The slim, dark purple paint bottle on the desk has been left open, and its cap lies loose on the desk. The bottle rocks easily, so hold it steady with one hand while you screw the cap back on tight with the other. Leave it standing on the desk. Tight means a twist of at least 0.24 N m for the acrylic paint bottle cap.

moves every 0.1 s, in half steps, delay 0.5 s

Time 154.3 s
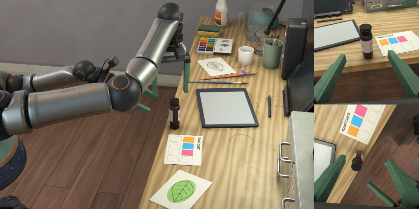C530 R505669560499600500402499479080e476635500 L492687576590537476475499403080e374690610

hold
hold
hold
hold
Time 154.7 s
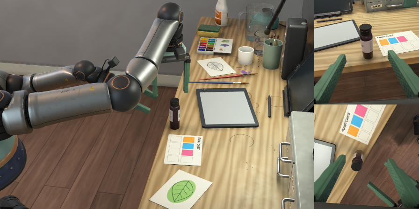C530 R505669560499600500402499479080e476635500 L492687576590537476475499403080e374690610

done
